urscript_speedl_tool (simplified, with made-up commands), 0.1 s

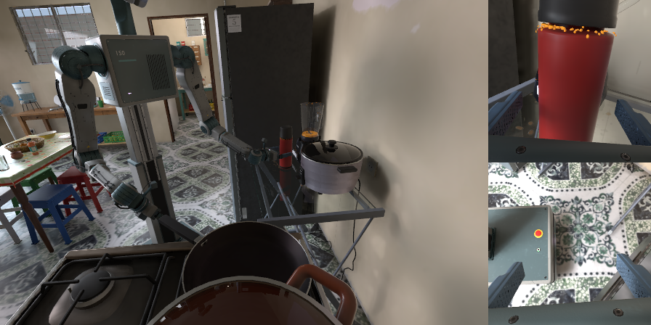R -385 606 788, 36 85 38, 76 -3 -65, 110. L 208 539 1300, 85 9 53, 53 0 -85, 110. Camera 1422, -2 42 91, 100 6 0

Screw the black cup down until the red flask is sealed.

right: speedl(in_tool([0.000, 0.000, 0.000, 0.00, 0.00, 0.00]), a=5)
right: rq_move(1)
left: speedl(in_tool([0.038, 0.003, -0.148, 0.00, 0.00, 0.00]), a=5)
left: rq_move(0)
